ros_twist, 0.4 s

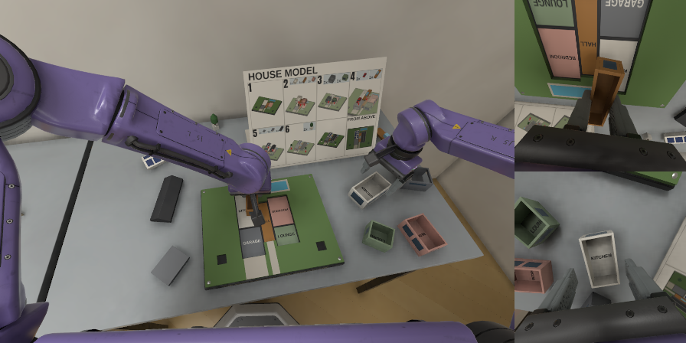R 472 -346 885, 0 0 -100, 85 53 0, 78. L 445 5 881, 32 -3 -95, 0 100 -3, 31. Base. Head -1 55. Camera 122 -2 1434, 57 -1 -82, -3 -100 0

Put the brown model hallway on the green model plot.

right_twist: {linear: {x: 0.000, y: 0.000, z: 0.000}, angular: {x: 0.00, y: 0.00, z: 0.00}}
right_gripper: {position: 0.078}
left_twist: {linear: {x: -0.092, y: -0.060, z: -0.043}, angular: {x: 0.05, y: 0.00, z: 0.24}}
left_gripper: {position: 0.021}
cmd_vel: {linear: {x: 0.000, y: 0.000}, angular: {z: 0.000}}
head: {pan: 0.00, tilt: 0.00}
